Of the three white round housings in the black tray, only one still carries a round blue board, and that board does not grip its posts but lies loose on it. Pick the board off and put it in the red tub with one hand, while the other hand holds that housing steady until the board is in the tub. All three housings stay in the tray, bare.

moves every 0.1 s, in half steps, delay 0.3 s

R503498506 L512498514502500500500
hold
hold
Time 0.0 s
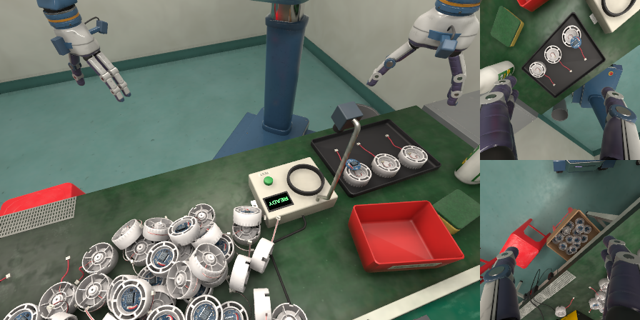C549 R410582388500600500590500455126t500425646i512574647m488574647e444485457 L585574364503600502411502545126t500575645i512426647m488426647e637494426

hold
R501498504
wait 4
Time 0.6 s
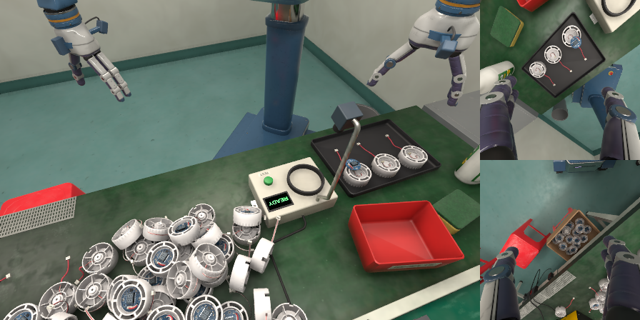C549 R410582388500600500590500456126t500425646i512574647m488574647e444485457 L586573364503600504411501545126t500575645i512426647m488426647e636493426

L512498516500498500500t500499500i500501500m500501500
L509500511496494499500t500488500i500512500m500512500
L503504506492490499500
L496508501486486496500t500489500i500511500m500511500
L488512497482482496500t500493499i500511499m500511499
L479516493478478499500t500494500i500511500m500511500
L467520494473476503500t500494500i500511500m500511500
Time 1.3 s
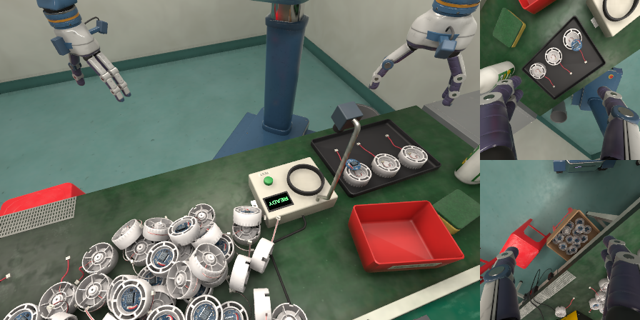C549 R410582388500600500590500455126t500425646i512574647m488574647e444485456 L585574363504600501409503542113t500566646i512436647m488436647e636493426

L453526502475476509500t500494500i500512499m500512499
L440530511476478515500t500493500i500512495m500512495
L430536525481480522500t500492499i500512490m500512490
L424540541491484527500t500491500i500513486m500513486
L428540555498488528500t500491497i500511489m500511489
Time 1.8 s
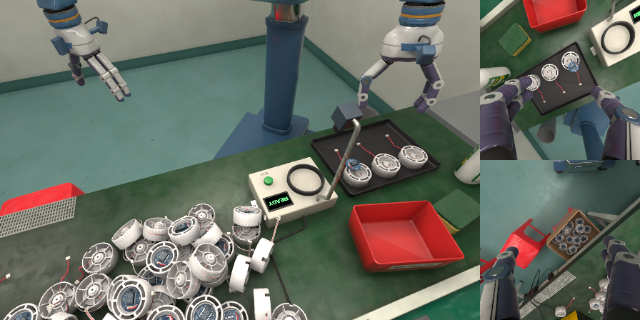C549 R410582388500600500590500455126t500425646i512574647m488574647e444485457 L573581359505598478402509519085t500555646i512453646m488453646e622480421

L433542566504488529500t500491493i500511493m500511493
L442540573513490526500t500491489i500510497m500510497
L452534575515492522500t500488487i500512499m500512499
L463530572516494520500t500489491i500505500m500505500
L473526567516496516500t500491495i500505500m500505500
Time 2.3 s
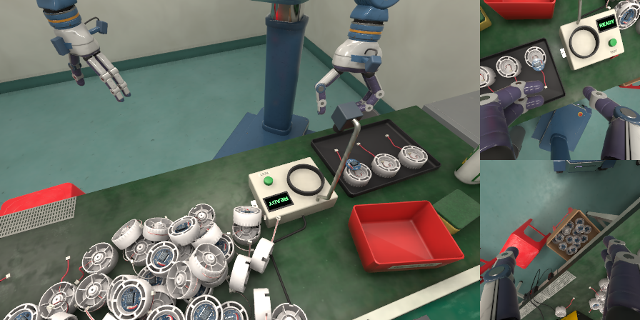C549 R410582388500600500590500455126t500425646i512574647m488574647e444485457 L551591370486596474401487504052t500541641i512472631m488472631e605472415

L483520552513496510500t500494498i500503500m500503500
L490518543509498507500t500495499
L498512530505498505500t500491500
Lt500494500
L506508515t500495500
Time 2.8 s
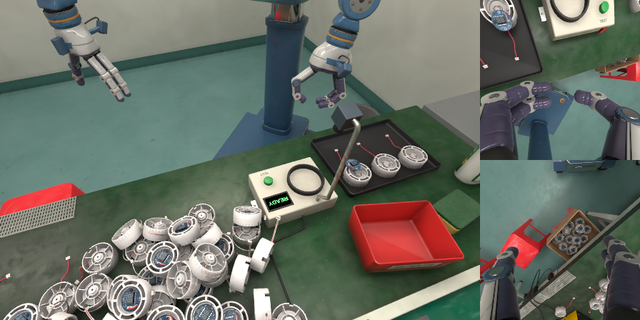C549 R410582388500600500590500455126t500425646i512574647m488574647e444485457 L542597384475596485403474497029t500528630i512481631m488481631e597471413

Lt500500499i500501500m500501500
Lt500497498i500504499m500504499
Lt500499500i500501500m500501500
Lt500496499i500503499m500503499
L508506513t500499501i500498500m500498500
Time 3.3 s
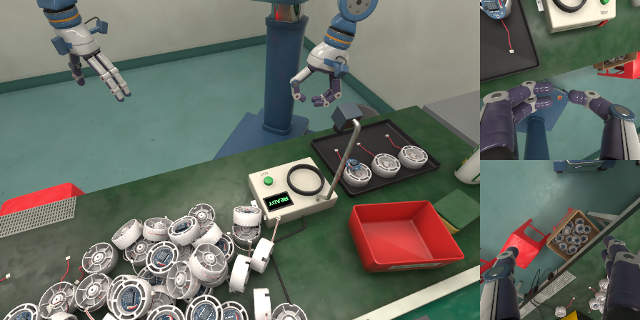C549 R410582388500600500590500455126t500425646i512574647m488574647e444485456 L541597386473595487404472496020t500520629i512483630m488483630e597471413

Lt500500501
Li500498501m500498501
hold
hold
L504506513
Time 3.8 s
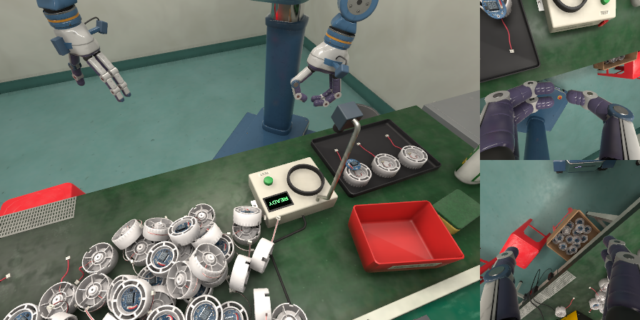C549 R410582388500600500590500455126t500425646i512574647m488574647e444485456 L541597386473595487404472496017t500517629i512484630m488484630e598472413

L501506506500500502500
L495506493497498506500
L488504480495494509500
L481502471495494511500
L476500463494494515500
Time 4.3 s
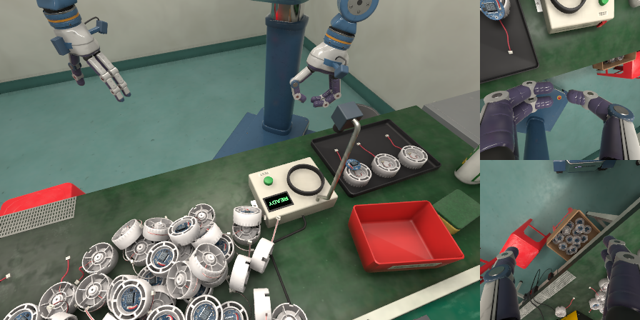C549 R410582388500600500590500455126t500425646i512574647m488574647e444485456 L540597385472595487404471496018t500518630i512483631m488483631e597471412

L473500458496494518500
L473500460500496518500
Re489550476 L475502462504498517500e436524466
L482506469510500513500
L493510479517500508500
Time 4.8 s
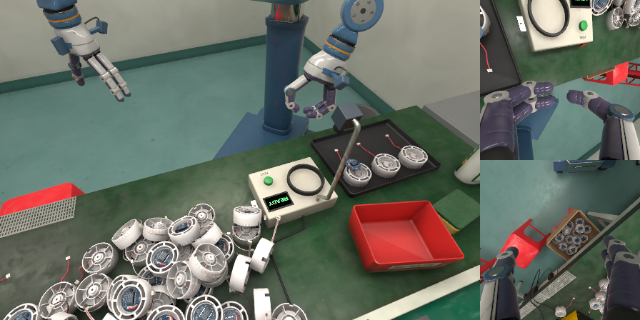C549 R410582388500600500590500455126t500425646i512574647m488574647e444485457 L533596372460590482409458493018t500518630i512483631m488483631e594473410

L510512481520500499500
L526518485521498491500
L542522487524496483500
L554524487523496475500
L560524485518494468500
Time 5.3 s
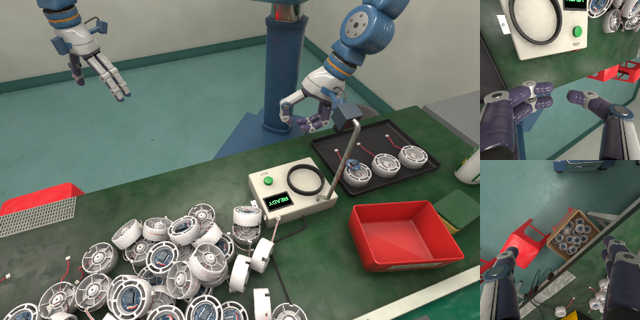C549 R410582388500600500590500455126t500425646i512574647m488574647e444485457 L530600365456590496411456486018t500518630i512483631m488483631e587478404

L565520482512490465500
L565514482510490467500
L563510482506490469500
L554506485502490472500
L542502489501492478500
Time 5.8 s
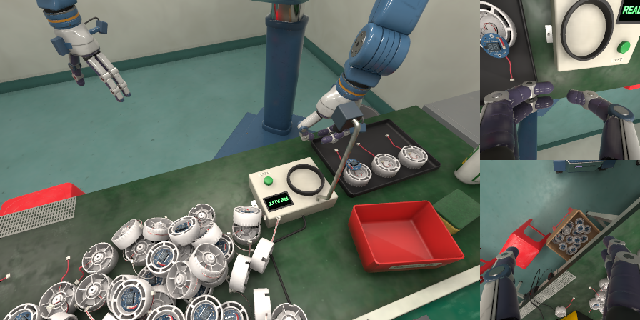C549 R410582388500600500590500455126t500425646i512574647m488574647e444485457 L544606360478597509405481475018t500518630i512483631m488483631e583483401

L529500494500496484500
L514498498499498492500
hold
hold
hold
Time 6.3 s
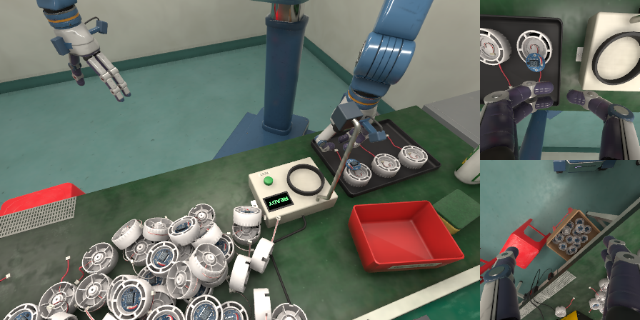C549 R410582388500600500590500455126t500425646i512574647m488574647e444485457 L554608356497599511405500469018t500518630i512483631m488483631e581485399

hold
L507496505
hold
L507496505
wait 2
R511500505500502498500t500507500i500492500m500492500 L502506514501500504500
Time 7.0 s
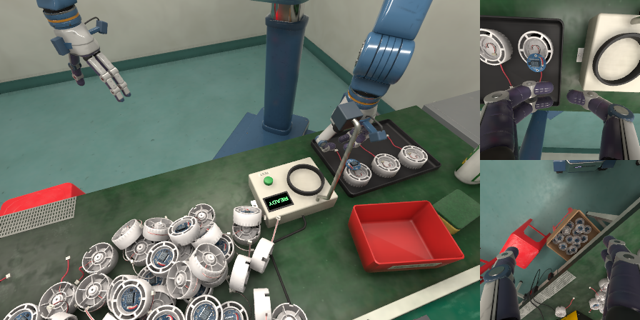C549 R410582388500600500590500455126t500425646i512574647m488574647e444485456 L555608356497599510405500469018t500518630i512483631m488483631e581485399

R521504507503504494500t500512500i500488500m500488500 L499518526505500509500
R531508506503506488500t500511500i500489500m500489500 L497532538508500513500
R538510505504510484500t500509499i500490499m500490499 L494540544510500517500
R546512506506512483500t500507500i500489500m500489500 L494544546510500517500
R550514504506512481500t500506500i500489500m500489500 L495544542508500513500
R552516505507512479500t500506500i500488500m500488500 L496540530505500505500
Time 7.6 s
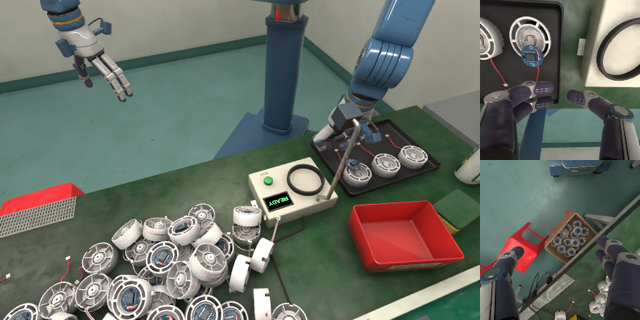C549 R413583388505600502588497453110t500436646i512563647m488563647e444486456 L553612361491599514405495470018t500518630i512483631m488483631e583487398

R552516507507510479500t500507500i500489500m500489500 L500536518504500499500t500494500i500505500m500505500
R552514505507510479500t500507500i500496500m500496500 L501528510502500496500
R554516505509512479500t500508500i500495500m500495500 L503518506501500496500i500505500m500505500
R554514507509512479500t500509500i500497500m500497500 L505508505501500496500t500496500i500505500m500505500
R554514507506512481500t500499500 Lt500497500i500505500m500505500
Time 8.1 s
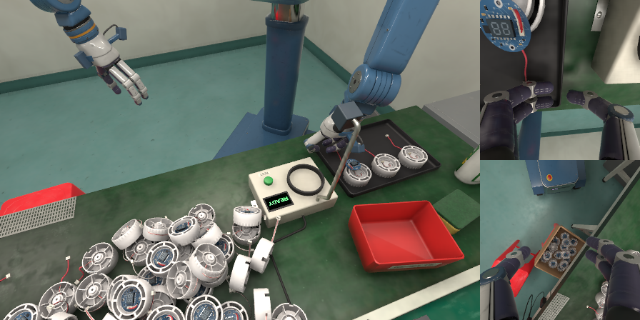C549 R427588388523597507581485443084t500446646i512546647m488546647e445490453 L550624369482596521405489469016t500517630i512484631m488484631e581496394

R552514505506512481500t500506500i500491499m500491499 Lt500502500i500505500m500505500
R554516505507510479500t500503500i500499500m500499500 L505498505i500505500m500505500
R554516505507510479500i500501500m500501500 L506500503t500499499i500501499m500501499
R552514507507512479500 L505498505t500493496i500503497m500503497
R552514505507512479500 L506496513t500488494i500506495m500506495
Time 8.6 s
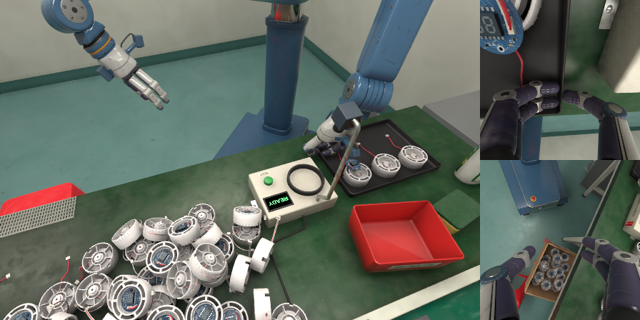C549 R441592388541590511570476433071t500453646i512541647m488541647e447496449 L550627370484596522405491469003t500512630i512492631m488492631e578498393

R554514505507512479500 L509496523500502500500t500487492i500509494m500508494
R552514505507512479500 L514494534500504500500t500489493m500508495
R554514507509510479500 L519494545500506500500i500509495m500509495
R552514505508510481500 L523494555502510500500
R552514505506512481500 L528494566502516498500
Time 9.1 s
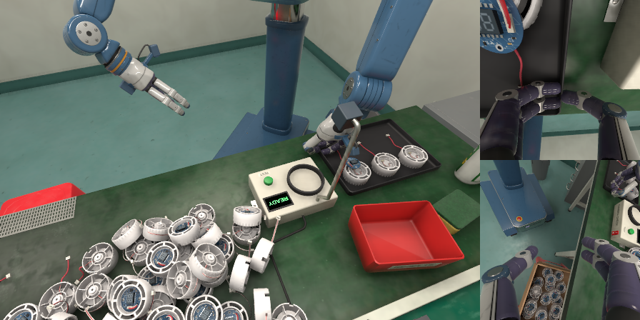C549 R456598388561578511555468423068t500457646i512541647m488541647e448504446 L551628373484596522405491471000t500509628i512494630m488494629e580497394

R554514507507512479500 L527494574500522498500
R554514507507512479500 L525496576500526498500
R552514505509512479500 L520496567500530498500
R550514504509512479500 L513496556500532498500
R550514504507512479500 L509496543500534500500
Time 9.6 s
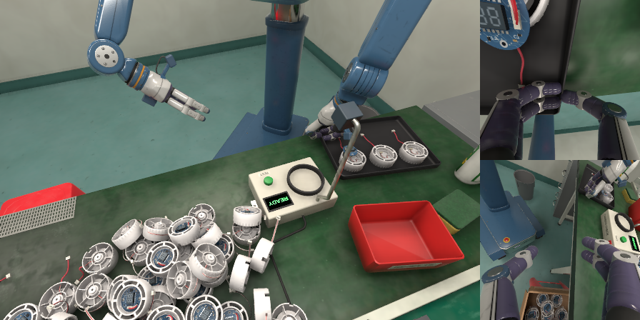C549 R470602387575565510541465416068t500457646i512541647m488541647e450512444 L555627389488596525401491486000t500510629i512494630m488494630e586494396

R552514505507512479500 L506496533500536500500
R552512507508512481500 L504494529500534500500
R552512507508512481500 L502494529498534500500
R552514507509512479500 L498496528498536502500t500489493i500512494
R552514507509512479500 L494498528498536502500
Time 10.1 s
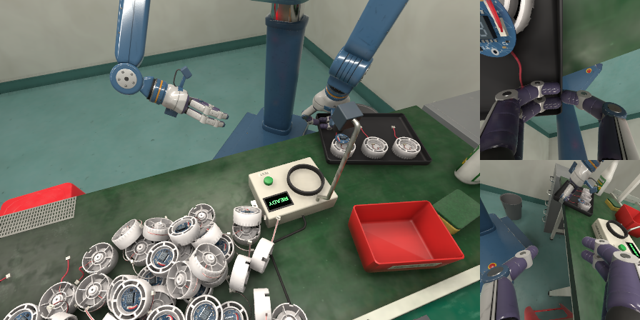C549 R482606387586550506527466410068t500457646i512541647m488541647e452519442 L556627399495596527401491513000t500510629i512493630m488495629e580492396

R550514504506512481500 L491498525498534500500
R552512505507514479500 L485498524500536500500t500488492i500514492m500506496
R552512507509512479500 L475498521500534502500
R551512509508512481500 L471498521500534502500
R549512508506512481500 L474498517500532502500
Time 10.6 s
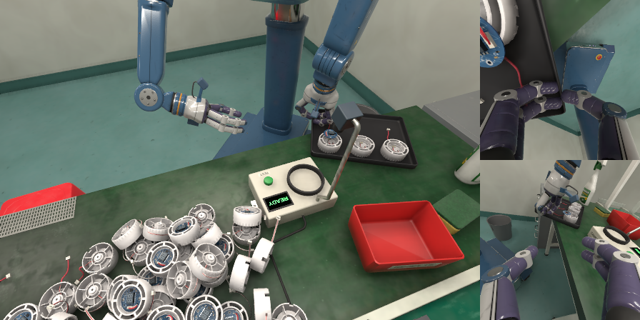C549 R496611386594533500510471405068t500457646i512541647m488541647e456528441 L552627406504596526411492544000t500510630i512491632m488496629e563490398

R549510508506512483500 L478498513499528504500
R543506510506510485500 L480498512501524504500
R535504508504508486500 L482500512502520502500
R527502507503506490500 L487502510502514502500
R519500506503506494500 L489500509502510502500
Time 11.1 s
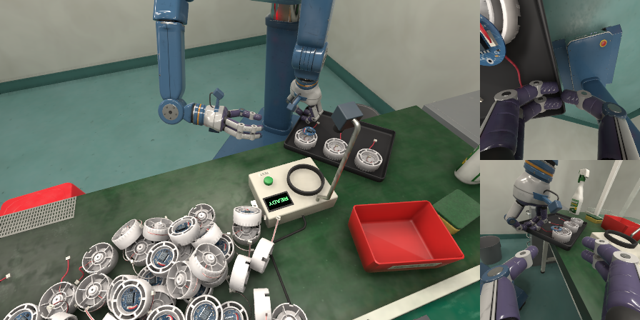C549 R510615386598515490494478403068t500457646i512541647m488541647e461539441 L545627410512597523429492570000t500510630i512491632m488496629e539489407

R511498507501504496500 Li500514490m500505497
L495502507500504502500
hold
hold
hold
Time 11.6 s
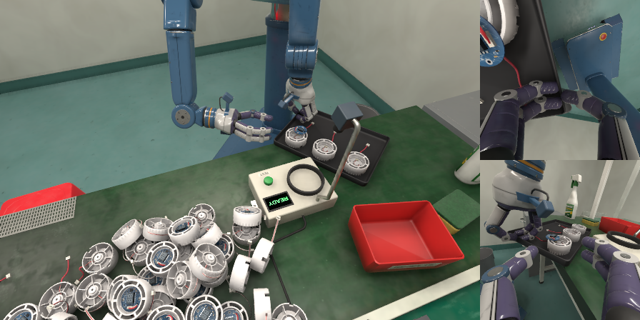C549 R515616387599509486488481403068t500457646i512541647m488541647e463542441 L542627411514597522435492576000t500510630i512491632m488496629e535490409

hold
R503494506
hold
hold
R503494506 L497498506500500502500
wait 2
Lm500505498
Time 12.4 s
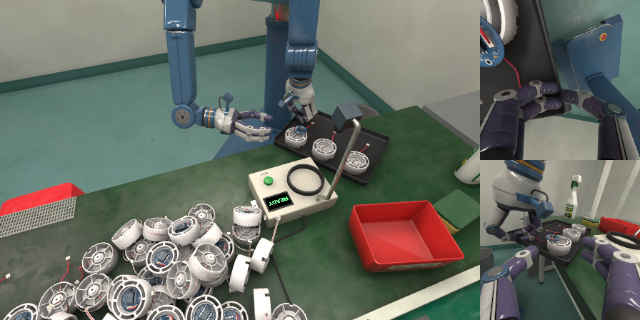C549 R515616387599509486488481403068t500457646i512541647m488541647e463542441 L542628411514597522436492576000t500510630i512491632m488496629e535490409

L497498506500500502500
hold
hold
hold
L497500506500502500500t500492494i500511493m500503499
Rt500504500i500497500m500497500 Lt500497498i500503498m500501499
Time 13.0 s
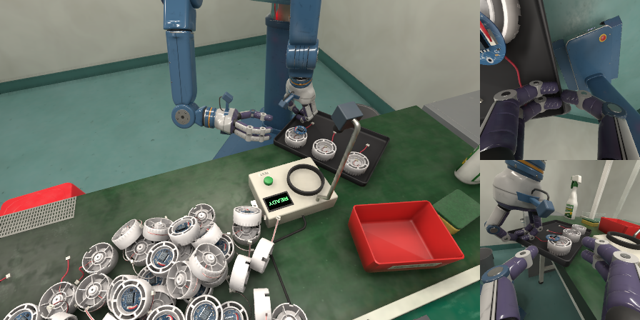C549 R515616387599509486488481403068t500457646i512541647m488541647e463542441 L542627411513597522435492575000t500510630i512491632m488496629e535489409

L495500507502504500500t500501500i500499500m500499500
Lt500504500i500496500m500496500
Rt500501500i500499500m500499500 Lt500506500i500495500m500493500
Lt500512501i500490499m500487501
Lt500507500i500492499
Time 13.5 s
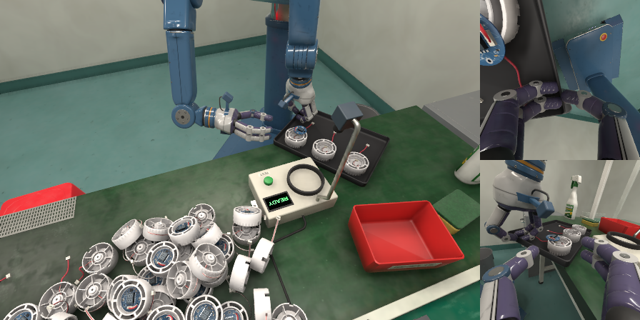C549 R515616387599509486488481403063t500459646i512540647m488540647e463542441 L542627411514597522436492576000t500510630i512490631m488495629e535490410

Li500496499
Lt500499499i500499500
hold
hold
hold
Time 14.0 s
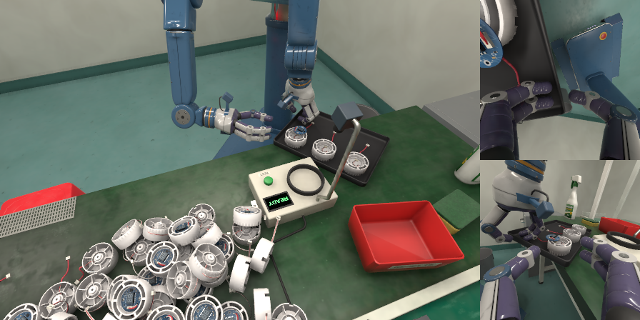C549 R515616387599509486488481403062t500460646i512539647m488539647e463542441 L542628411514596522436492577021t500520630i512481631m488483630e534490410

L497494506500500502500
L498474504501498506500
L498456498503494508500
L498446486499482506500
L497448475496470501500t500507500i500494500m500493500
L497460475494464497500t500511501i500490500m500490500
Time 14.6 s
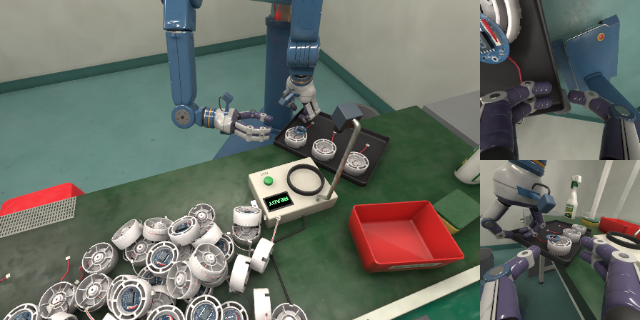C549 R515616387599509486488481403062t500460646i512539647m488539647e463542441 L542624411511597523436489576021t500519629i512481631m488482630e536488410

R505494505 L497476477492464497500i500491500
R514494504500498502500 L497484479492464497500t500505500
R524494503502496502500 L499488480492464497500t500502500
R536496501501494504500 L500490482492464497500
R544498500501494506500 L500490484492464499500
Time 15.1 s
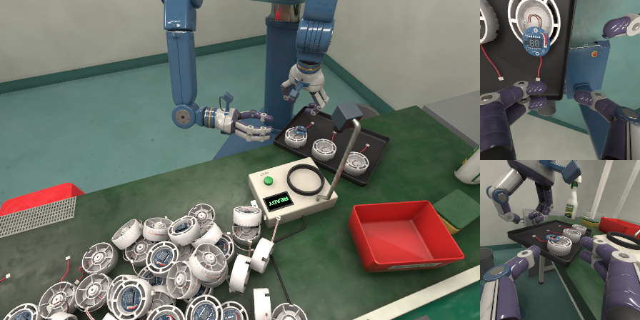C549 R516616386599509487489481403062t500460646i512539647m488539647e464542441 L541613403504598520415493551040t500529630i512472631m488473630e550476410

R546498500501494504500 L500492482490464499500
R544496502500496502500 L500494482490462497500
R538498503500498502500 L500492484492462497500
R531498506 L500492482492464497500
R523496507 L500494482492464497500
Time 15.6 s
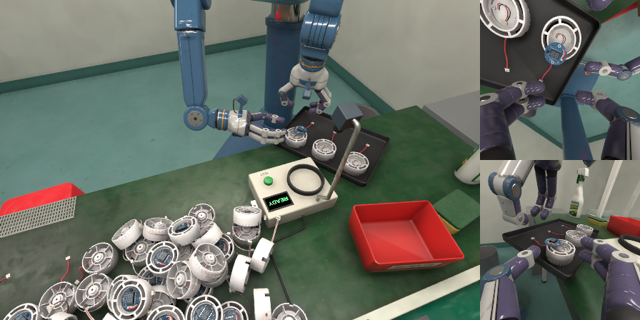C549 R525617385599513492494482402062t500460646i512539647m488539647e469543441 L540611398500599514403497523041t500530630i512471631m488472630e554474410

R517494508t500505500i500495500m500495500 L502494482490464497500
R509494507 L502494484490464497500
Rt500505500i500495500m500495500 L502492484492464497500
Rt500506500i500495500m500495500 L502492484492466497500
Rt500505500i500495500m500495500 L504494486494472497500
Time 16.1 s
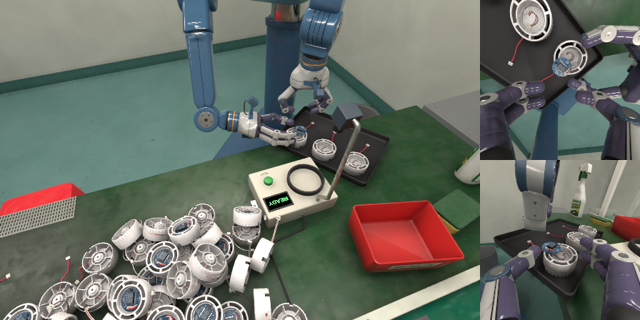C549 R531618384599514493495482402058t500462646i512537647m488537647e473545441 L539610393499600506401500489041t500530630i512471631m488472630e555473411

Rt500502500i500499500m500499500 L505496491494478499500
Rt500505498i500496499m500496499 L505498495496484499500
Rt500502500i500499500m500499500 L506498499
Rt500505499i500497500m500497500 L506498501
Ri500497500m500497500
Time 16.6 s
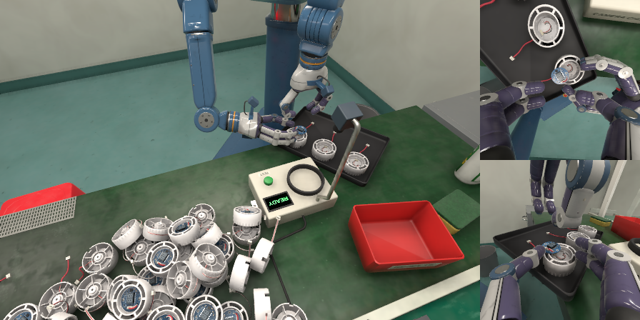C549 R531619384599514492495482402045t500469646i512531647m488531647e473545441 L539609388500600501408500462041t500530630i512471631m488472630e554472412

Rt500499500i500499500m500499500
hold
hold
L506500501
hold
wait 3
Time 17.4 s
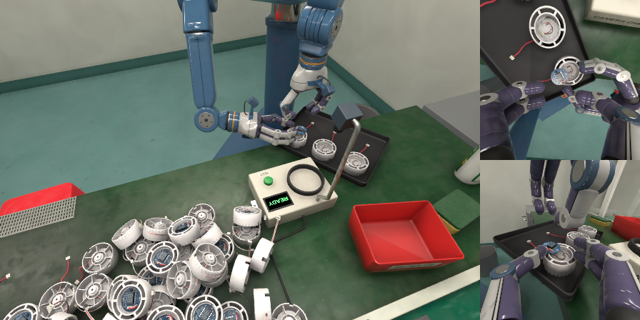C549 R531619384599514492495482402041t500471645i512529646m488529646e473545441 L539609388500600501408500461041t500530630i512471631m488472630e554472412

hold
R503494508
hold
R503494508
Rt500501500i500499500m500499500
R503494510t500502500i500498500m500498500
Rt500504499i500497499m500497499
R503494508t500504499i500497499m500496499
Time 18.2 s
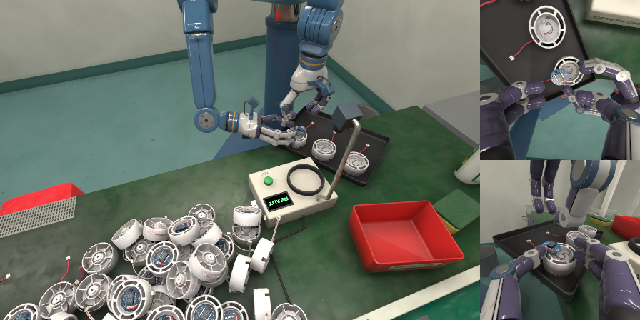C549 R531619384599514492495482402041t500471645i512529646m488529646e473546442 L539609388500600501408500461041t500530630i512471631m488472630e554472412

R503494508t500504499i500497499
Ri500498500
Rm500496500
hold
hold
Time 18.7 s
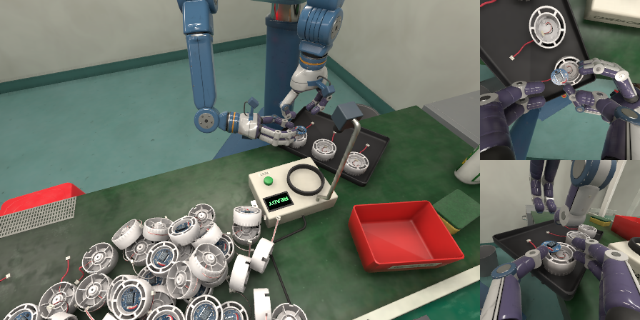C549 R531619384599514492495482402035t500474645i512525646m488528646e473546442 L539609388500600501408500461041t500530630i512471631m488472630e554472412

Rt500499501i500501501m500498500 L508500501
L508508499
Rt500498501 L508520499
L510530499498498498500
L510534497
Ri500501500m500499500 L512536500
R505494511 L512534502
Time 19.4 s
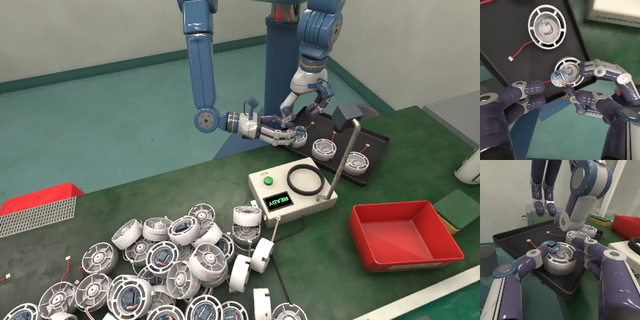C549 R531619384599514492495482402035t500475645i512526647m488528647e473546442 L539612388500600501408500461041t500530630i512471631m488472630e553475410

L512530502
L512526502500500500500
L512518502
R505492509 L512512502
L512506503
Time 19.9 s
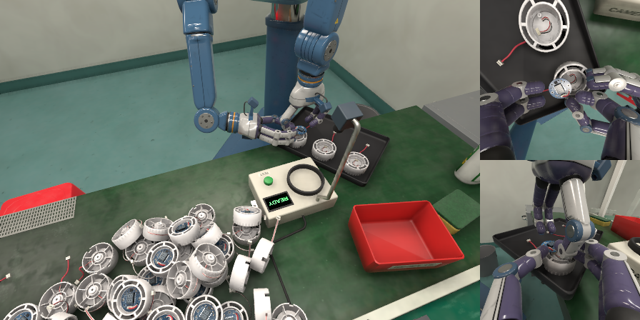C549 R531619384599514492495482402035t500474645i512526647m488528647e473546442 L539621387500600501408501460041t500530630i512471631m488472630e551483405

hold
hold
Lt500494500i500505500m500505500
R503494510
Li500505500m500505500
Lt500497500i500505500m500505500
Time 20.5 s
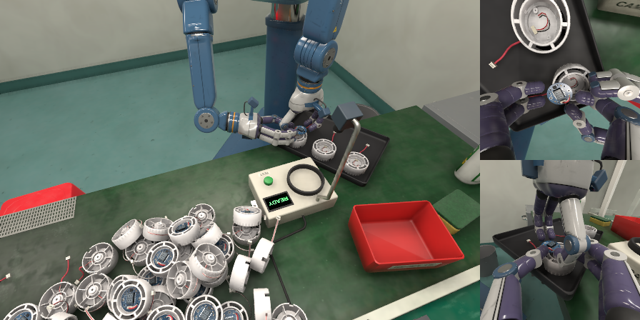C549 R531619384599514492495482402036t500474645i512526647m488528647e473546442 L539623387500600501408500460041t500530629i512471631m488472630e551484404

Li500505500m500505500
Lt500503500i500501500m500501500
Lt500501499i500501499m500501499
Lt500499499m500501499
Lt500496499i500503499m500503499
